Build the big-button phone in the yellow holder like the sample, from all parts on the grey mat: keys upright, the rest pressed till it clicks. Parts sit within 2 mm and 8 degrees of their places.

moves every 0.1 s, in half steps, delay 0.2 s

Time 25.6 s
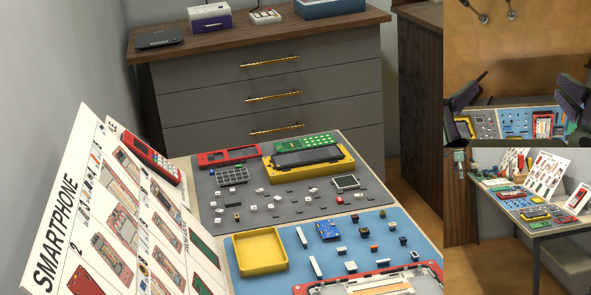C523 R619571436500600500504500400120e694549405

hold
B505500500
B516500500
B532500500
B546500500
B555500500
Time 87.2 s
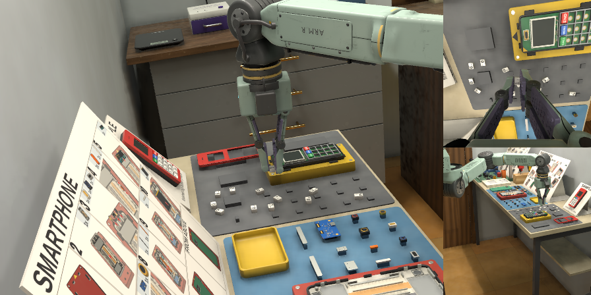C523 R514607487499600499600501503009e577552423

R565504553501490498500
R540508533
R517510514501498498500
R505508504
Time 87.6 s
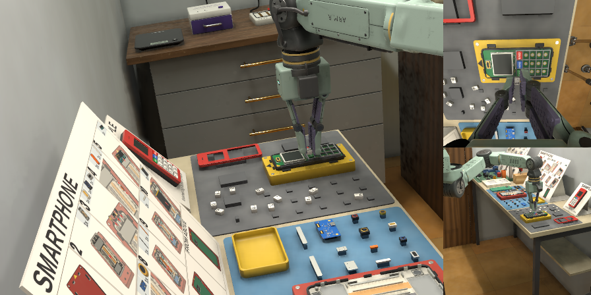C523 R527608498499600500599501510009e578550423

Re497510500
hold
hold
R500504500
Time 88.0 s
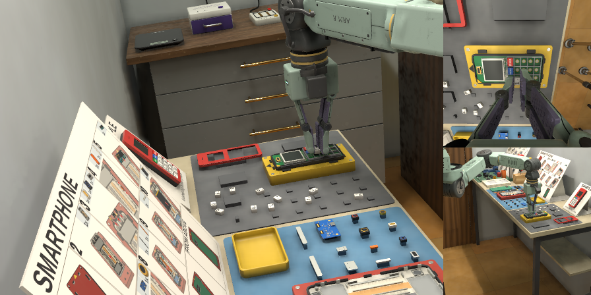C523 R528609499500600500599500511009e577552422

R501506498
R501508498500502500500
R501508498
R500506500
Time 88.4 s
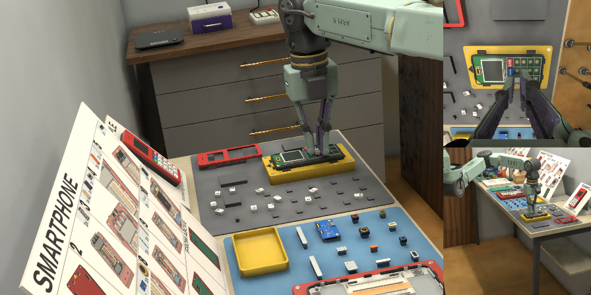C523 R528610498500600500599500510009e578552422

hold
hold
R500500500500500500506
hold
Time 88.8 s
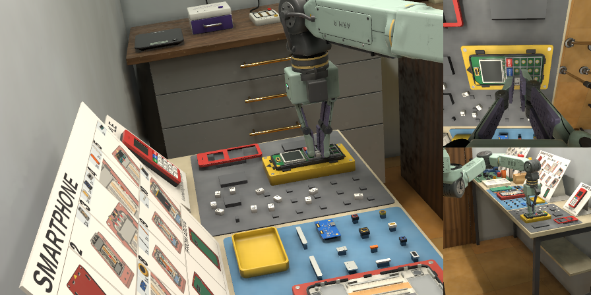C523 R528611498500600500600500510009e578552422

hold
hold
hold
hold
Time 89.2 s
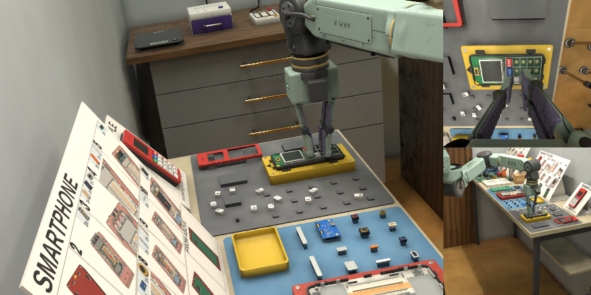C523 R528611498500600500600500510015e578552422

R500494500500498500500
R501488496500492500500
R510486475500466500500
R519490451500436500500
R528494430500410500500
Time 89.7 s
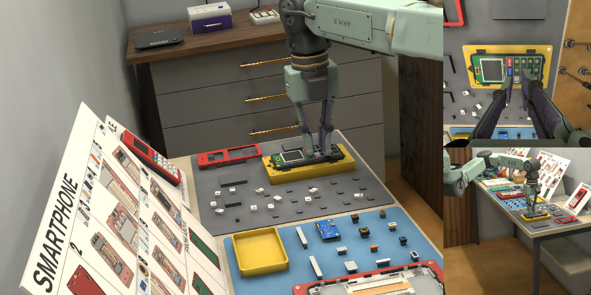C523 R529609498500600500599500514015e579551421

R533498421500394500500
R536500418501390498500
R534502420501390498500
R528514427498402499500
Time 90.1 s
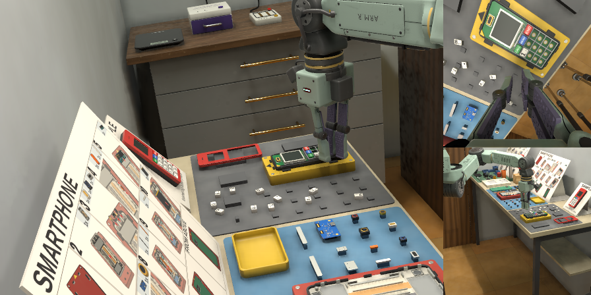C523 R535608483500600500568500573015e595546412

R523526444498422499500
R515534466498452499500
R504530488
R500520500500498500500
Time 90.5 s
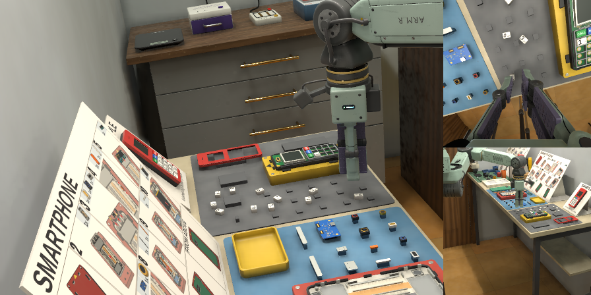C523 R540613468500600500507500600015e607544408

hold
hold
hold
R500506500
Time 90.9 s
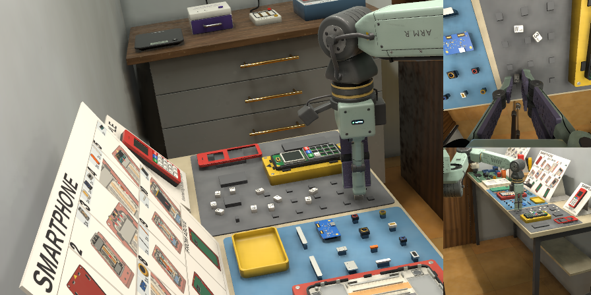C523 R540615468500600500506500600015e607545407

R500514500
R500516500
R498512499
R500508500500498500500
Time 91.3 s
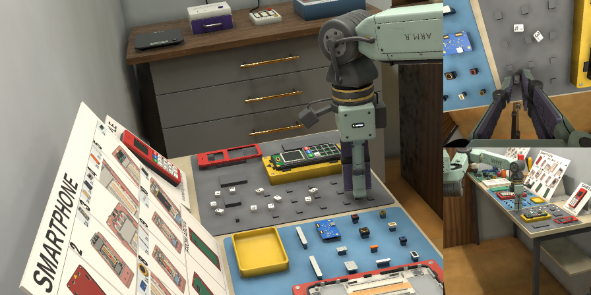C523 R540617468500600500507500600015e606546407

hold
hold
hold
R500500500500500500493
hold
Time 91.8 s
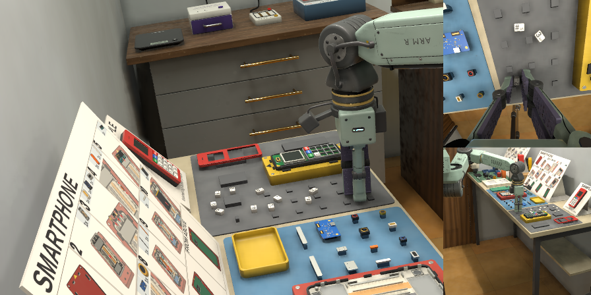C523 R540618468500600500506500600015e606546407

hold
hold
hold
hold
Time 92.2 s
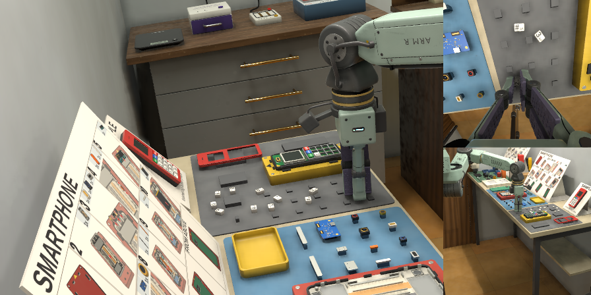C523 R540618468500600500506500600009e606546407

R500486500
R500472500500502500500
R497458503500506500500
R494452513500516500500
R486462540500546500500
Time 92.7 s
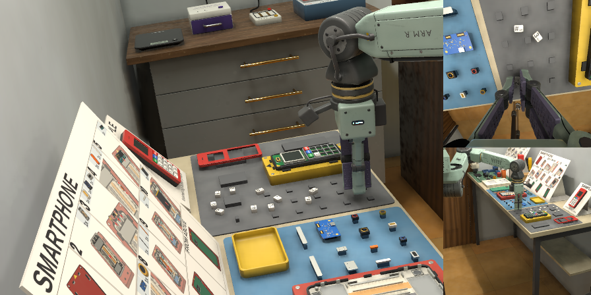C523 R540612469500600500509500600009e607544408

R477476564500574500500
R468492577500590500500
R467498582500598500500
R469500583500598500500
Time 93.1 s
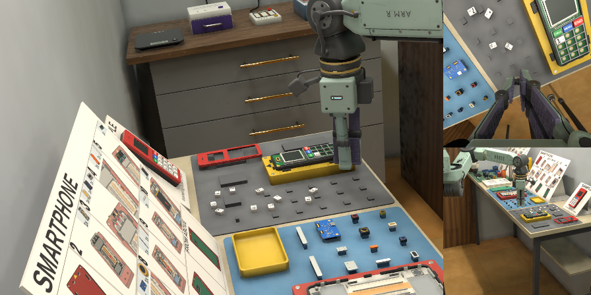C523 R536607480500600500552500585009e596544412

R469500583500598500500
R472502575500590500500
R477506564500576500500
R486508540502548501500
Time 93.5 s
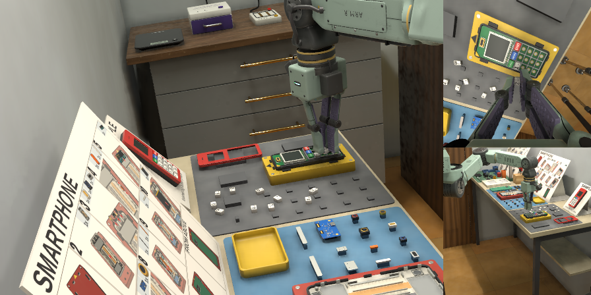C523 R530607497501600500595499532009e579548422

R493508515502518501500
hold
R500502500
hold
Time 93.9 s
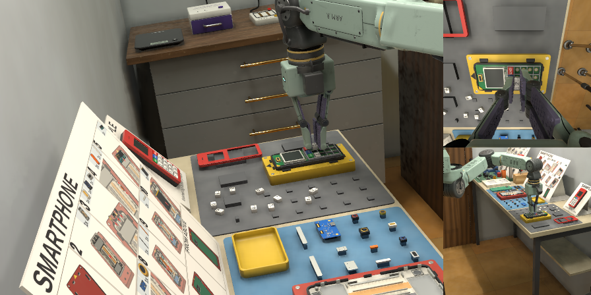C523 R528609502500600500599500511009e575550425

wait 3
R501504498
R501508498
R500510500
R500508500
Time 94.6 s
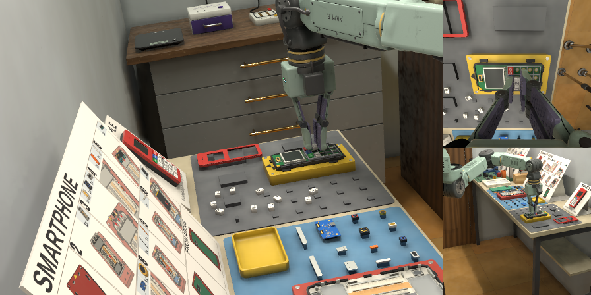C523 R528610502500600500599500511009e575551425

hold
hold
hold
hold
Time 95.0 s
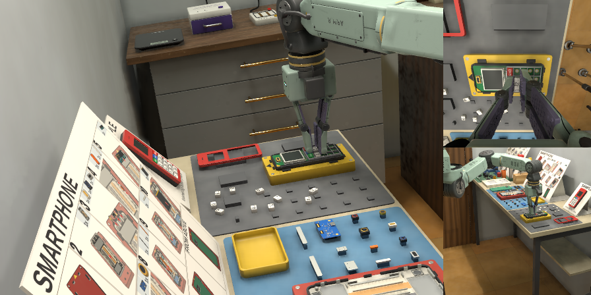C523 R528611502500600500599500511009e575551425

R500500500500500500506
hold
hold
hold
hold
